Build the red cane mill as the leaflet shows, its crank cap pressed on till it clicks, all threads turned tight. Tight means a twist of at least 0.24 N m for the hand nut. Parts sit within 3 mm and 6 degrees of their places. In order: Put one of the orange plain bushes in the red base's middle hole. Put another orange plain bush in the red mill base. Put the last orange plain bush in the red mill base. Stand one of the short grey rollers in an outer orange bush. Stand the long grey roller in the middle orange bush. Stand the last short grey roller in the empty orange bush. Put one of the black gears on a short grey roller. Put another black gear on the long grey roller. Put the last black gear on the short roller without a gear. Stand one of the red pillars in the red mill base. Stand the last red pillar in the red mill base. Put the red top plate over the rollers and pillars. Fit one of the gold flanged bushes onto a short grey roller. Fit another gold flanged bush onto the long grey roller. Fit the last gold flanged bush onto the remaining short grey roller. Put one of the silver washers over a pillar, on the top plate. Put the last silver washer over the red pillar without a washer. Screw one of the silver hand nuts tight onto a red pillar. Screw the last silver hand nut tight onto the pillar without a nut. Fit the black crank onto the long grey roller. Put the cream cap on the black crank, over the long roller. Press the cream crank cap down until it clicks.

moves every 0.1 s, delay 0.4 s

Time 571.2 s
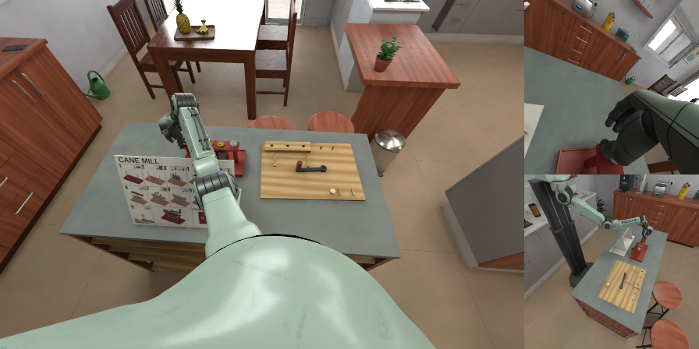C556 R409669411500600500418501557027t523537647i531582650m508583650r487549579e472621320 E511556

R499500508500498500500t491498500
R500500510t490499499
R502500511
R504500511501498500500t488500499
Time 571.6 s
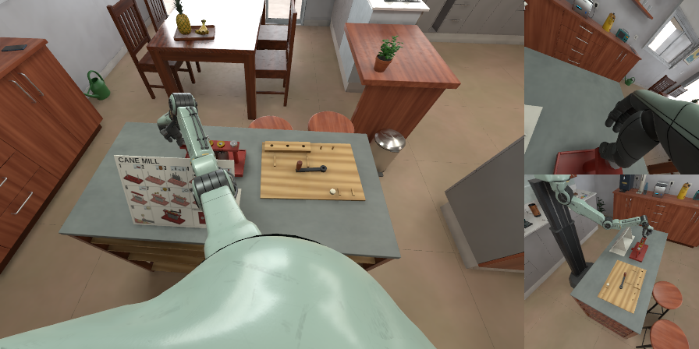C556 R407669411500600500418500557032t522532648i531582650m508583650r487549579e471620321 E511556

R505500510
R507501508500498500500t489495500
R508501507t492492501
R508502506t495489502
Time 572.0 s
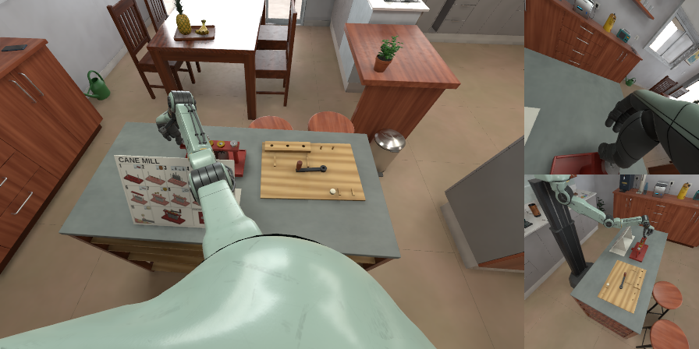C556 R406669414500600500417501556032t522531648i531582650m508583650r487549579e470615324 E511556

R508502504500499500500t499488502
R508502502500498500500t502488502
R508503501t504489502
R508503500t506489502
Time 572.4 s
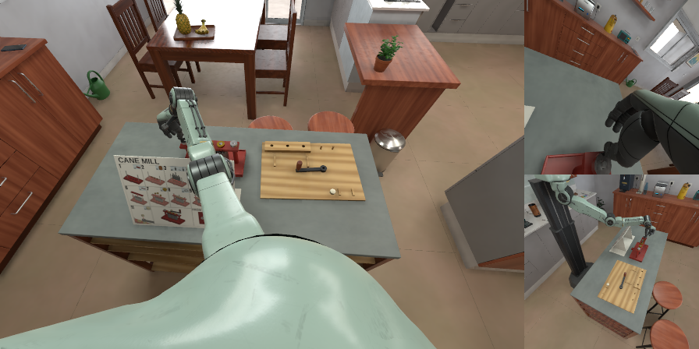C556 R406669417500600500416500554027t513537647i531582650m508583650r487549579e470610326 E511556

R508502498500499500500t508490502
R507502497t509492501
R507502496t509495501
R506502494499499500500t509497500
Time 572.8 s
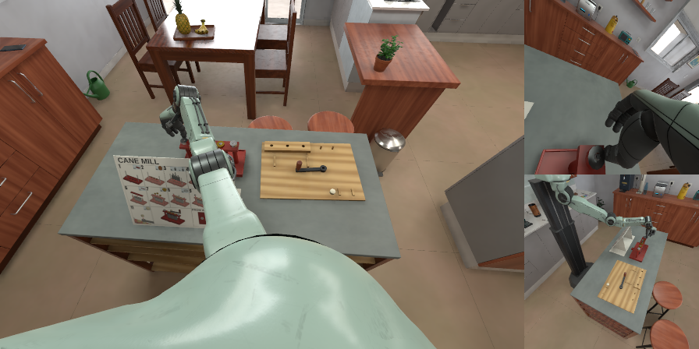C556 R409669419501600500415500552033t511530648i531582650m508583650r487549579e471609328 E511556

R504501493t509498500
R503500493t509500500
R502501491500499500500t508502500
R501500491t508505500
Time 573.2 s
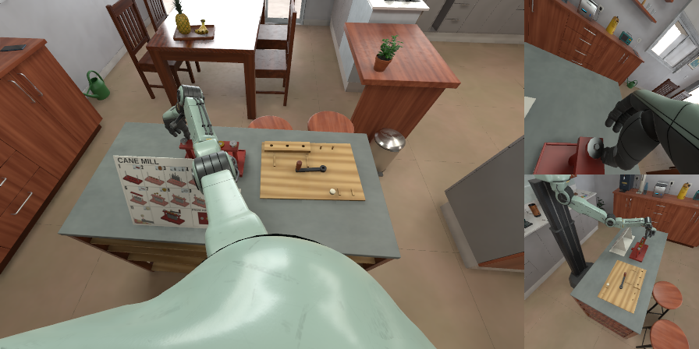C556 R412669418501600501414500551039t516524649i531582650m508583650r487549579e473611327 E511556

R500500491t507506500
R498501492499499501500t507508500
R497500493t505509500
R496500492t505510499
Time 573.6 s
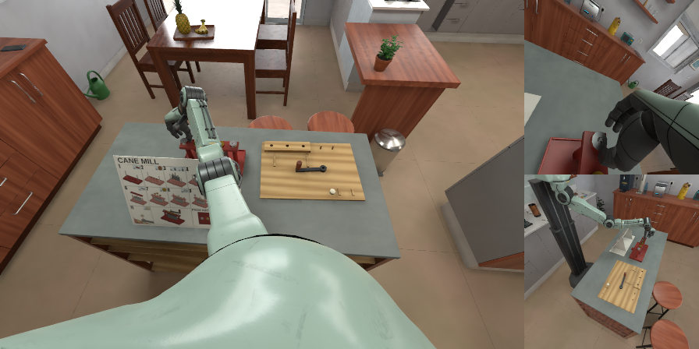C556 R414669416501600501413500549041t519522649i531582650m508583650r487549579e474615325 E511556

R494501492500499500500t504511499
R493500494t503512498
R492500495t502512498
R491500496500499500500t501513498
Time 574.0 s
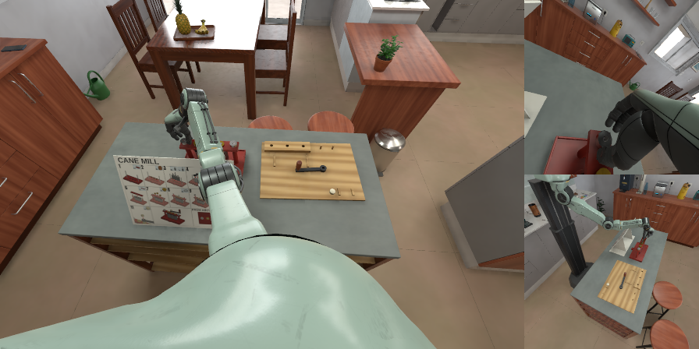C556 R414669413500600500412500548040t521523650i531582650m508583650r487549579e475619323 E511556

R491500498t499513498
R492500500500499500500t498513498
R492500501t496513497
R492499503500499501500t495513497
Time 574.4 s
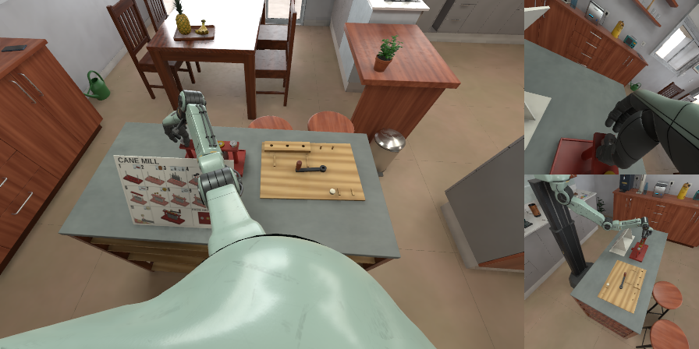C556 R412669411500600500412500547038t524525649i531582650m508583650r487549579e474620322 E511556

R493499504t494510497
R494500505500499500500t493505499
R495500505t492502499
R495500503500499500500t493497500
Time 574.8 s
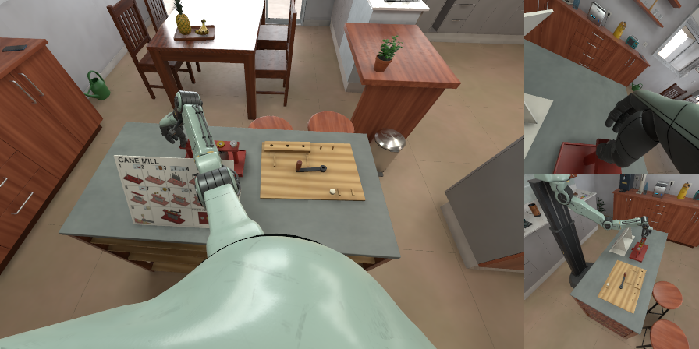C556 R409669410501600500411501546030t525533648i531582650m508583650r487549579e472618323 E511556

R493500502t494494501
R491500500t496493501
R497500493500499500500t498493502
R508500486t502495501
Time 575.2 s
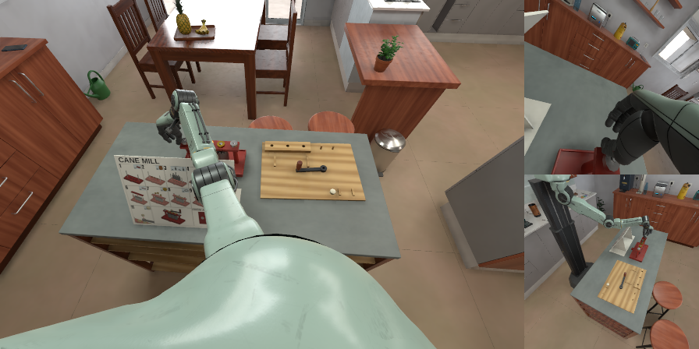C556 R406669411501600500411501545023t521540646i531582650m508583650r487549579e471615324 E511556

R519500487t503496501
R525500494
R524500504t502499500
R518501514
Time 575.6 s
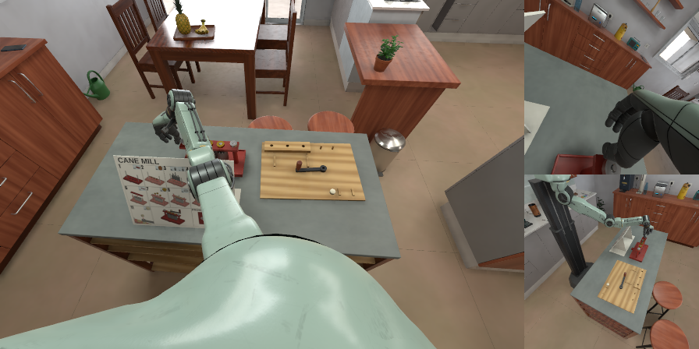C556 R405669409501600500410501544031t516532648i531582650m508583650r487549579e471618321 E511556

R511501513
R504500505500500500500
hold
R500499499
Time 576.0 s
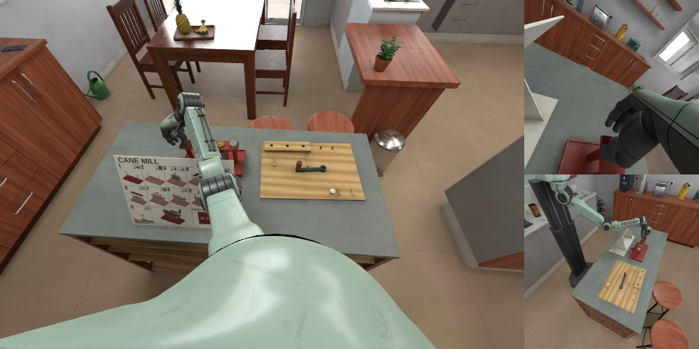C556 R414669409500600500410500544034t519530649i531582650m508583650r487549579e476621322 E511556

Rm500499500
Rt500503500i500497500m500496500
Rt500504500i500496500m500495500
Rt500504500i500496500m500495500
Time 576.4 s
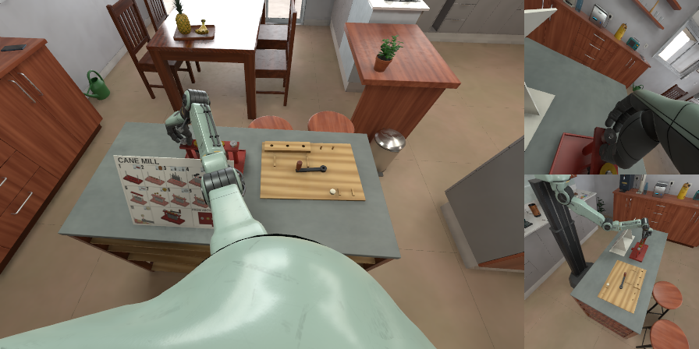C556 R416669411500600500410500544034t520530648i531582650m508583650r487549579e476620323 E511556

Rt500499500i500496500m500495500
Ri500496500m500495500
Ri500496500m501500500
Ri500495500
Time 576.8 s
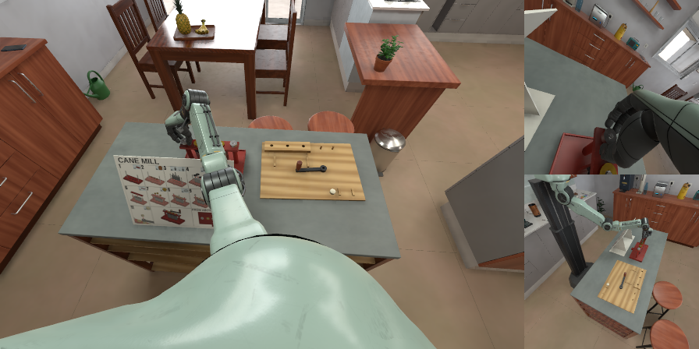C556 R416669411500600500410500544028t520531649i531579650m508579650r487549579e476620322 E511556

Rt501511498i499496499m500494498r500500499
Rt502525493i498491496m499487495r500500497
Rt503529491i498488495m499485494r500500496
R500500500500510500500t503528491i498487495
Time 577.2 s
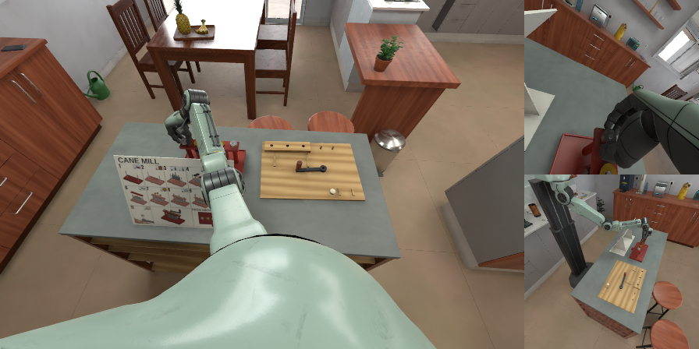C556 R416669411500600500410500544027t519530649i531575650m508576650r487549579e476620322 E511556

R500499500500524500500t503531490i498485495m499484493r500500497
R500499500500530500500t504535487i497483494m499482491r500500497
R500499500501529500500t505537486m499480491r500500497
R500499500501527500500r500501497
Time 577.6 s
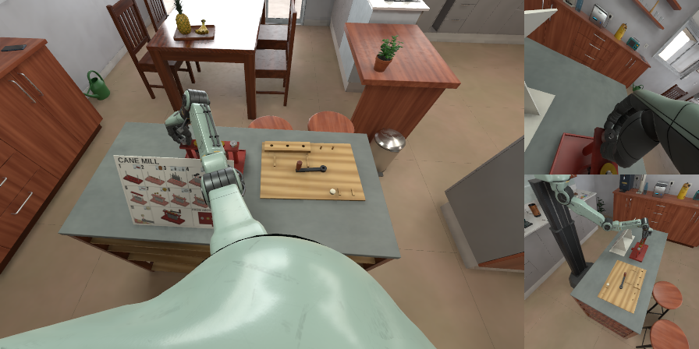C556 R416669411500600500411500546022t519533648i531574649m508575650r487549576e476622321 E511556

R500499500500526500500t507537485r500501497
R500499500500526500500
R501499500500527499500t510537485m497479490r500501497
R501499500500527499500
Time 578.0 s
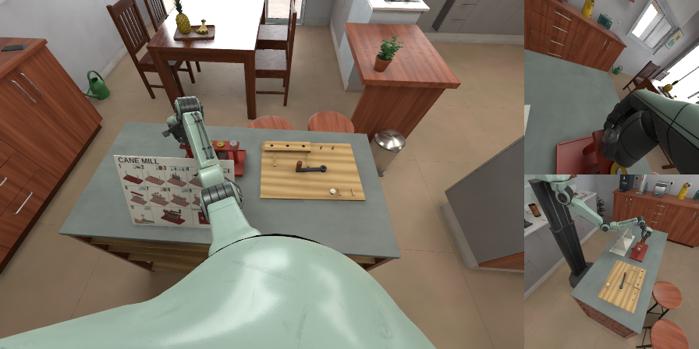C556 R416669411500600500438500579022t517533648i531573649m509575650r487549572e474629313 E511556

R500499500500527500500
R500499500500521500500r500501499
R500499500500511499500
R500499500500504499500
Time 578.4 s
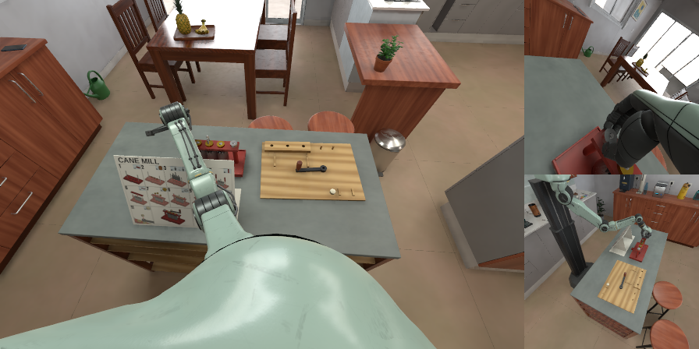C556 R416669411500600500474500597021t517534648i531573649m509576650r487550569e469630310 E511556

Rt510537486
hold
hold
hold
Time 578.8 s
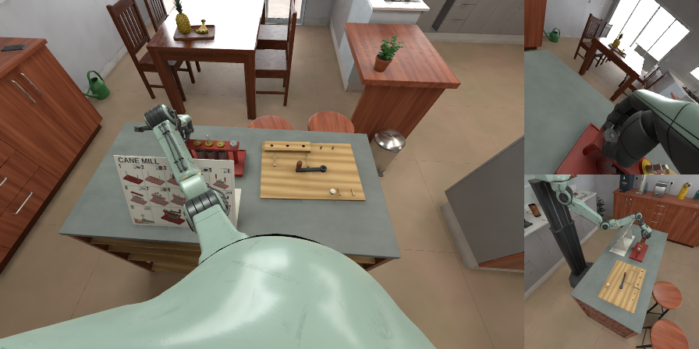C556 R416669411500600500499500600021t516534648i531573649m508576650r487551567e466629309 E511556

R501499500500508501500
R501499500500516501500
R500499500500518500500t510537485
R500499500500517499500
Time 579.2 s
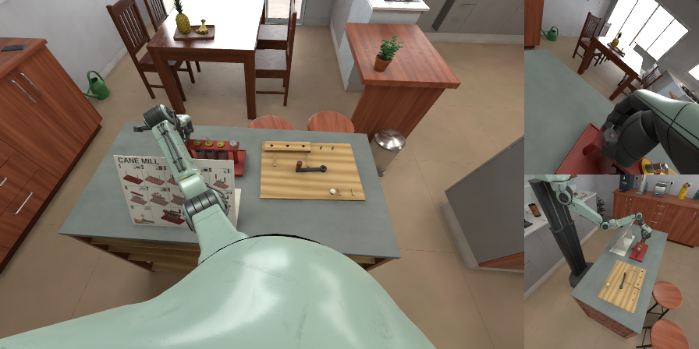C556 R416669411501600500499500600021t517534648i531573649m508576650r487551567e466628309 E511556

R500499500500511499500
R500500500500505500500
Rt512537485m499478489
hold
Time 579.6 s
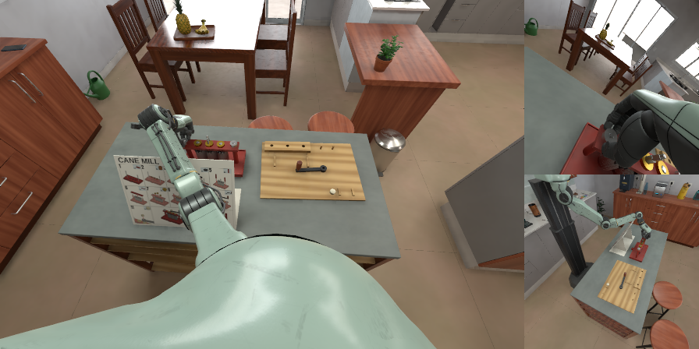C556 R416669411500600500520500598022t516534648i531573649m508576650r487551567e462625310 E511556

hold
R500499499500509500500
R500499499500516500500t513538485
R500499500499518500500
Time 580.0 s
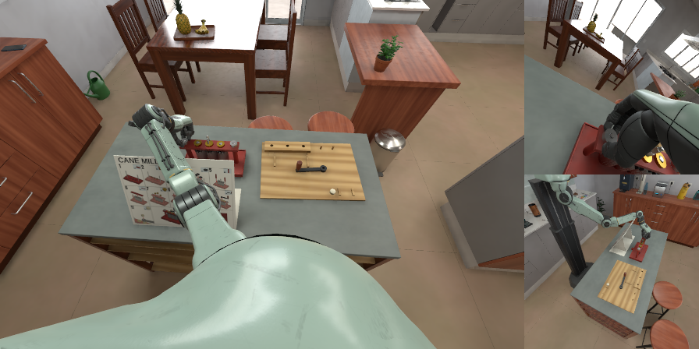C556 R416669411500600500526500596022t516534648i531573649m509576650r487551567e461624311 E511556

R502499499499517500500t507536485m497476488
R502499498500512500500
R502499498500506500500
hold
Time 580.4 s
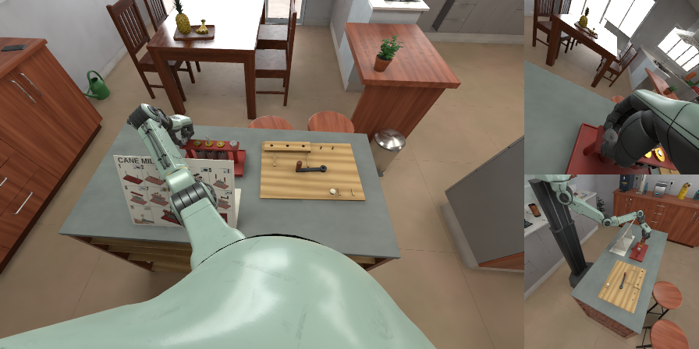C556 R416669411500600501537500593021t522535648i531572649m510577650r487551567e459622311 E511556

Rt497530488i497488495m495475488
hold
hold
Rt497523492i498491497m503483492
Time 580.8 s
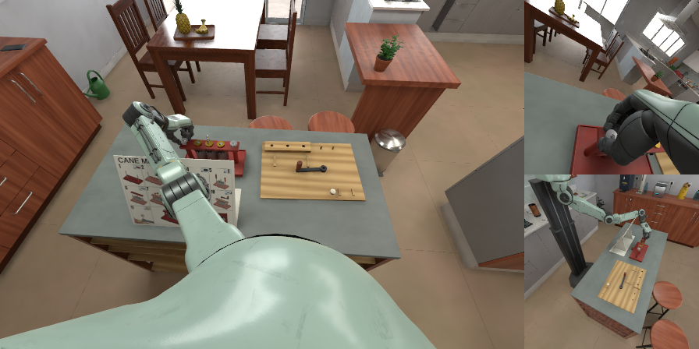C556 R416669411500600500552500585015t529538647i531570648m511576650r487551567e455616313 E511556

Rt499508498i500497499m503494498
Rt500499500i500499500m501501500
Ri500500499m500501500
Rt499500500m500501500
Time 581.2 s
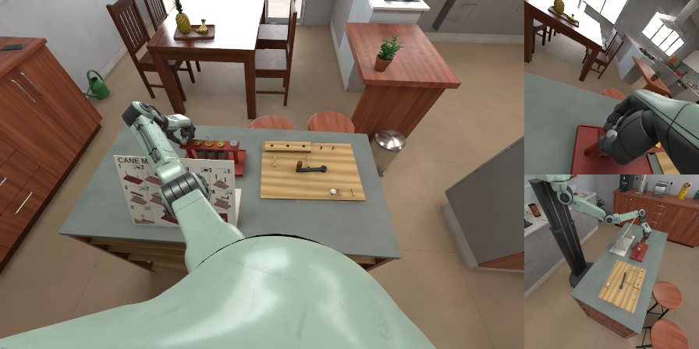C556 R416669411500600500552500585014t528539647i530570649m502574650r487551567e455616314 E511556

R502500498t499500500i499499499m500501500
Rt499498500i499501500m500503500
Rt496493500i499507500m501506500r500499503
Rt492492500i499509500m502505499r500499506
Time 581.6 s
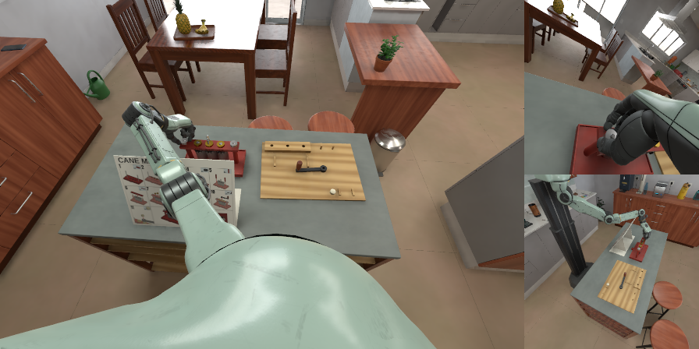C556 R416669411500600500553500585020t530537647i531573649m505577650r487551567e455616314 E511556

Rt491493501i500509501m502503500r500499507
Rt495498501i500504501m502501500r500499507
Rr500499506
Ri500499500r500499504
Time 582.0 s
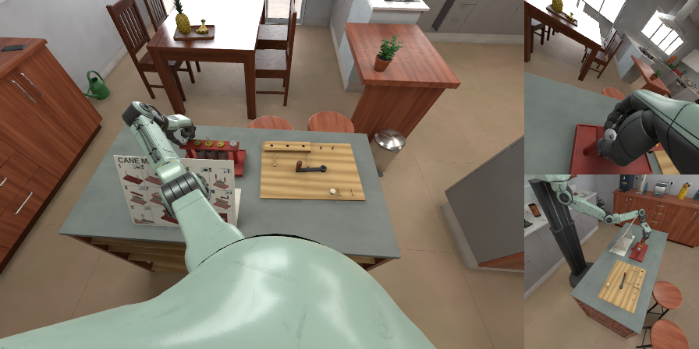C556 R416669411500600500553500585029t527532648i530578649m505582650r487551569e455616314 E511556

Rt499501500
Rr500499501
R500499500t499500500m500501500
R500494500
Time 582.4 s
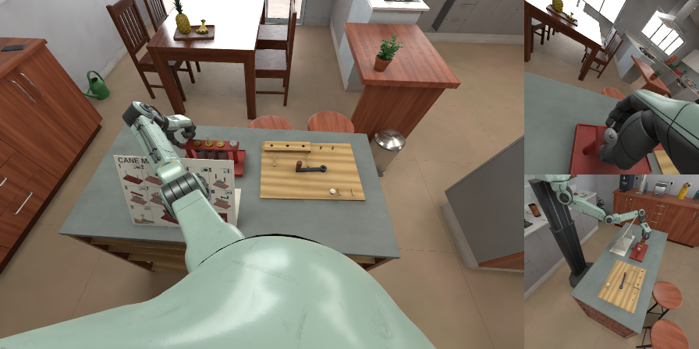C556 R416669411500600500553500585037t520528649i530584650m508584650r487549578e455616314 E511556

R501488500
R505480503500501500500
R512475506500504500500
R526477511500509500500
R539485516499514499500
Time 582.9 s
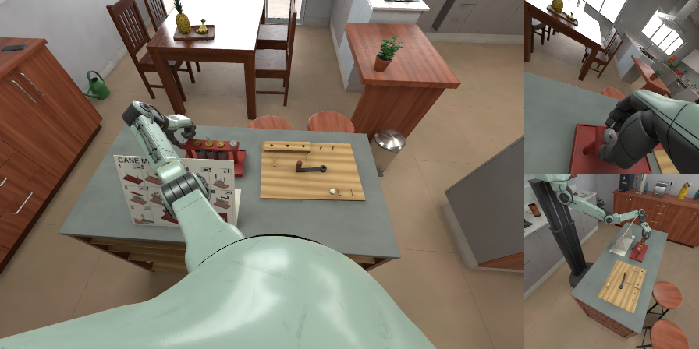C556 R416667411500600500553500585037t519528649i530584650m508584650r487548580e455616314 E511556

R546492517499516500500
R549496514500517500500
R550500510500517499500
R550502508500516499500
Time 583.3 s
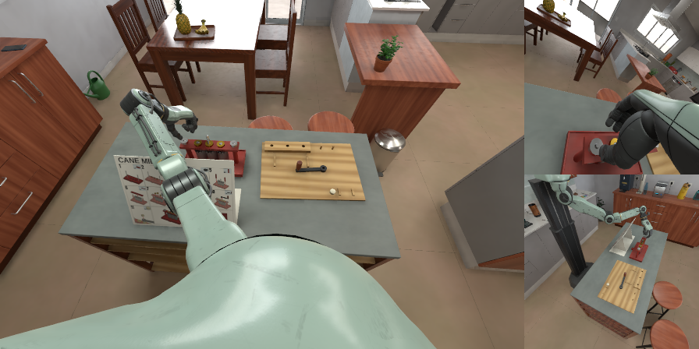C556 R424658415500600500561500579037t519528649i530584650m508585650r487548580e458612319 E511556

R550505505500517500500
R550506503500517500500
R550507501500517499500
R550508498500517499500
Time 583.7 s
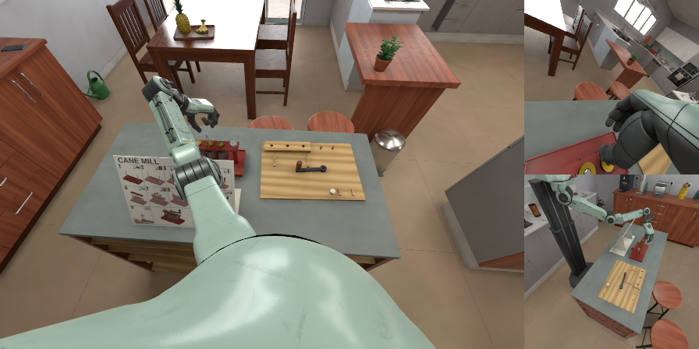C556 R446657421500600500579500561037t519528649i530584650m508585650r487548580e465610324 E511556

R550509495500517500500
R550509494500516500500
R550510492500516499500
R549510490500517499500
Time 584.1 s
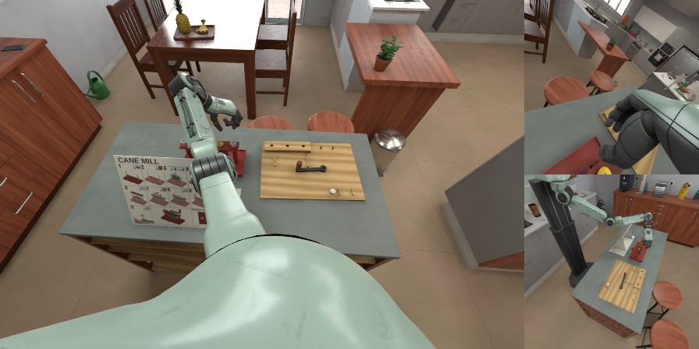C556 R468660422500600500593500538037t519528649i530584650m508585650r487548580e475612328 E511556

R548511488499517500500
R547511486499517500500
R546511484500517499500
R546511483500517499500
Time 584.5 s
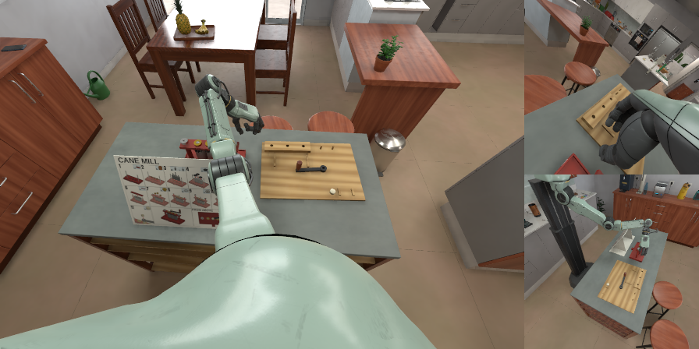C556 R491664420500600500599500513037t519528649i530584650m508585650r487548580e485615329 E511556

R546512481500517500500
R545513480500516500500
R543513478499516499500
R540513478500515498500
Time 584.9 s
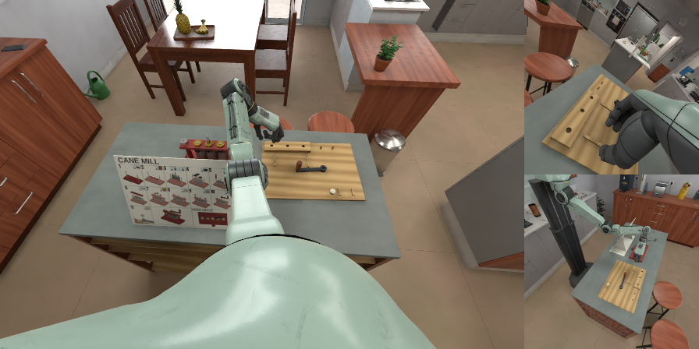C556 R512669414500600500599500486037t519528649i530584650m508585650r487548580e495618328 E511556

R535513479500511498500
R529514481500506499500
R518512488500502501500
R508511494499501501500
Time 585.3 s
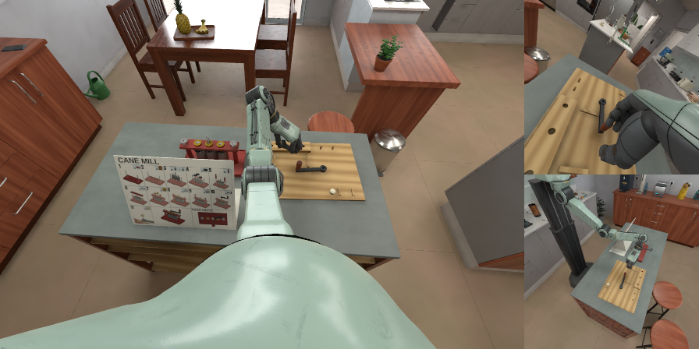C556 R532675405500600500592500462037t519528649i530584650m508585650r487548580e505623326 E511556

R502506499
hold
R499500500
hold
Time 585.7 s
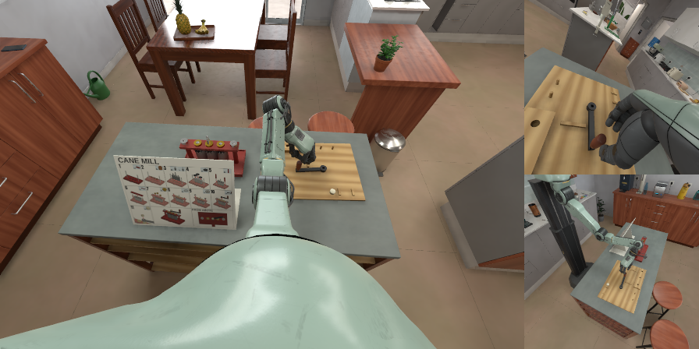C556 R542680398500600501589500455037t519528649i530584650m508585650r487548580e509627322 E511556

hold
hold
R501508500
R501517500500501500500
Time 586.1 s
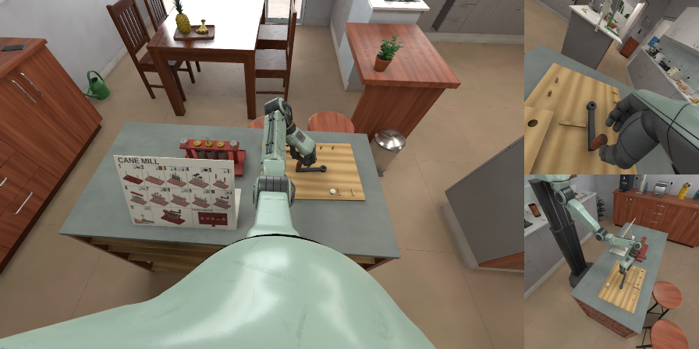C556 R543682398500600500589500454037t519528649i530584650m508585650r487548580e510627322 E511556

R501523500
R501525501
R501521501
R500515500
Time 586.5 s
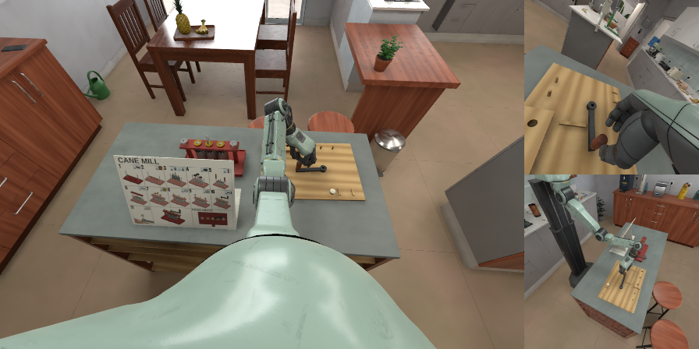C556 R543683398500600500589500454037t519528649i530584650m508585650r487548580e510627322 E511556

R499508500
hold
hold
hold
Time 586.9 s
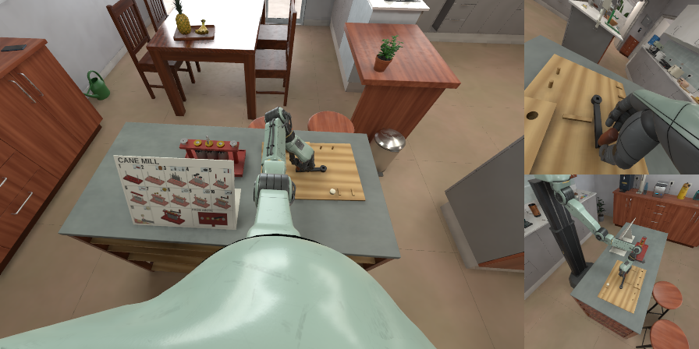C556 R543694398500600500588500453037t519528649i530584650m508585650r487548580e510625324 E511556

Rt500502500i500498500m500498500
Rt500505500i500495500m500494500
hold
Rt500504500i500495500m500494500
Rt500504500i500495500m500494500
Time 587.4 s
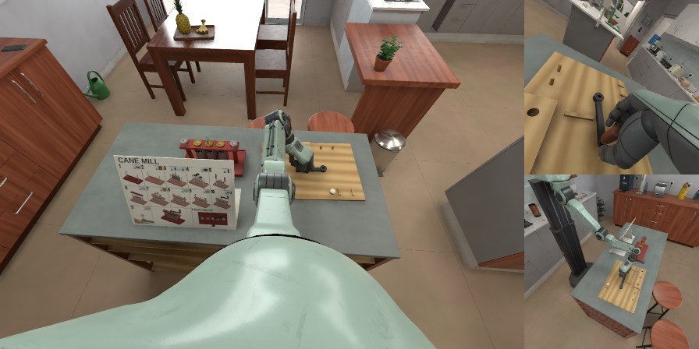C556 R543695398500600500588500453037t519528649i530584650m508585650r487548580e510625324 E511556

Rt500504500i500495500m500494500
Rt500504500i500495500m500494500
Rt500499500i500495500m500494500
Rt500501500i500499500m500499500
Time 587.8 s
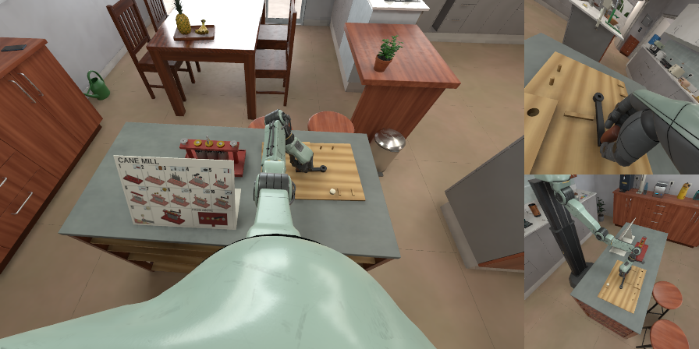C556 R543695398500600500588500453023t520534649i530577650m508576650r487548580e510625324 E511556

Rt501516495i499494497m500494496r500500498
Rt503531489i498488495m499488493r500500496
Rt504540483i497482493m499482491
Rt504537484r500500496
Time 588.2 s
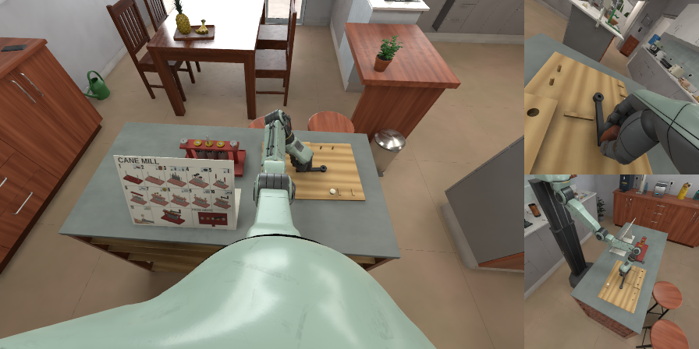C556 R543695398500600500588500453018t520534649i530572650m508571651r487548580e510625324 E511556

Ri497481493m499482491r500500497
Rt504536484r500500497
Ri497480492r500501497
hold
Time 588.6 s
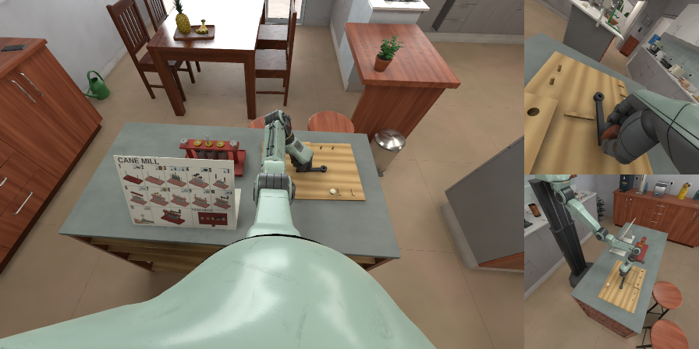C556 R543695398500600500588500453013t520539648i530572650m508570649r487548575e510625324 E511556

Rm501484492r500501497
R501496500
R500492500r500501498
R499485500
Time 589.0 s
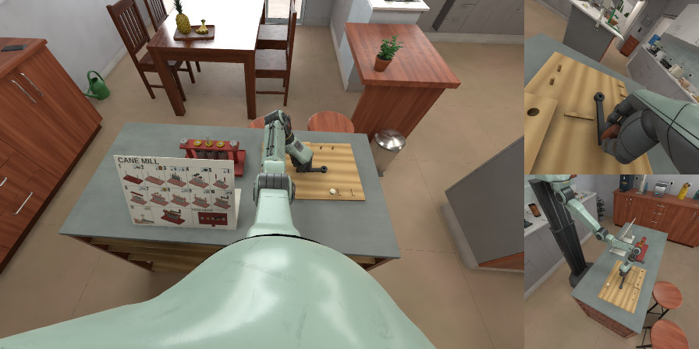C556 R543695398500600500588500453012t520540648i531573650m506569649r487549571e510625324 E511556

R498479500500497500500r500502499
R495477502500491500500
R492480502500487500500
R494489500500491499500
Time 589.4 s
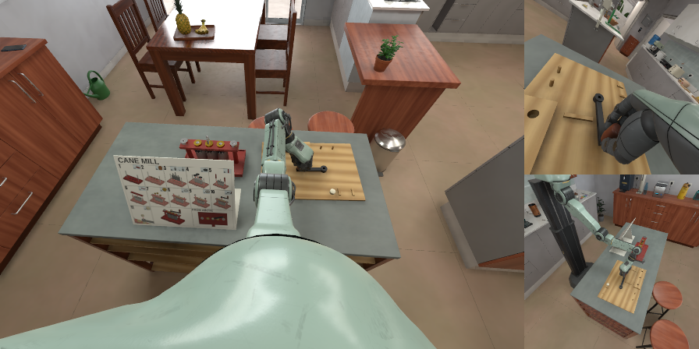C556 R543692398500600500588500453012t520540648i531573650m506569649r487550569e510626323 E511556

R498496500
hold
hold
R495493501500491499500
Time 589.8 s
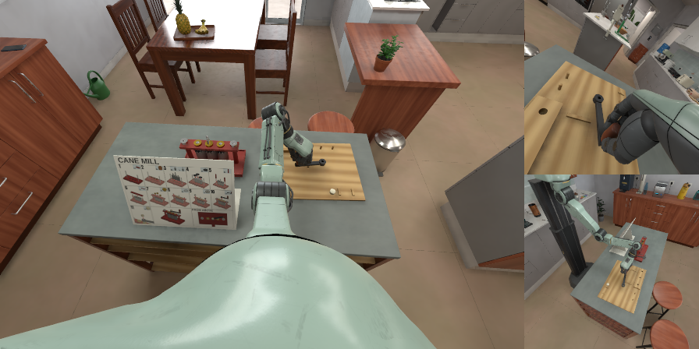C556 R541684399500600500594500466012t520540648i531573650m506569649r487552568e508631319 E511556

R490486502500482499500
R488484502501480499500t502535485i496478491r500500499
R488484502501480499500
R488485503500480499500
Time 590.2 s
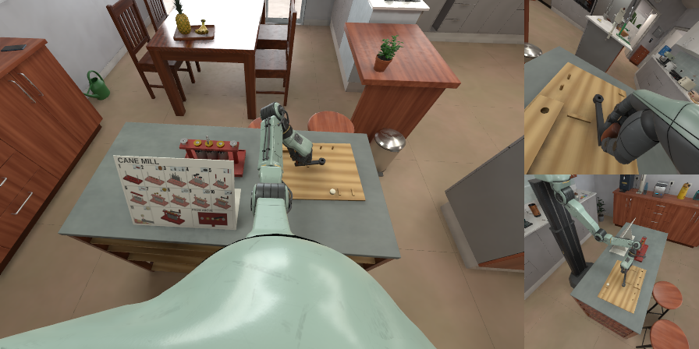C556 R540683399500600500596500472012t521540648i531573650m506569649r487552568e507632317 E511556

R488486503500480499500
R487486503501480499500
R487486503501481499500
R487486503501481499500
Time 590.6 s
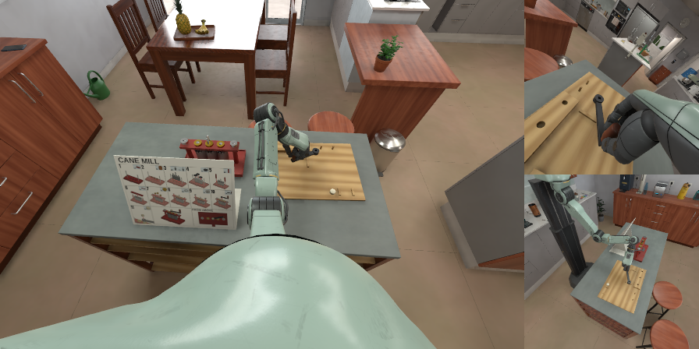C556 R534677400501600500600499503012t520540648i530573650m506569649r487552567e505638311 E511556

R486487503501480500500
R486487503501480500500
R487486504501480499500
R487486503501480499500
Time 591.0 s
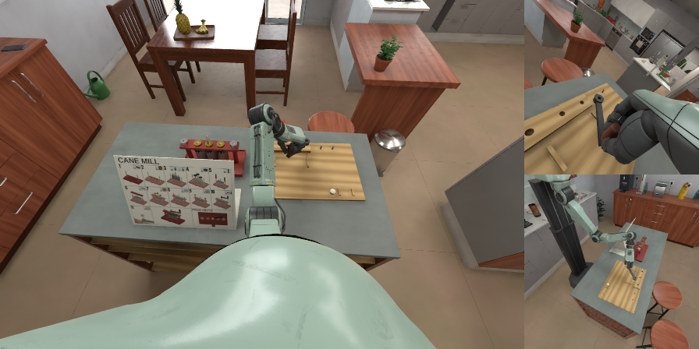C556 R529671402502600502594497533012t520540648i530573650m506569649r487552567e504642306 E511556

R486487503501480500500
R486487503501480500500
R486487503501481500500t501535485m500484492
R486488504501481501500
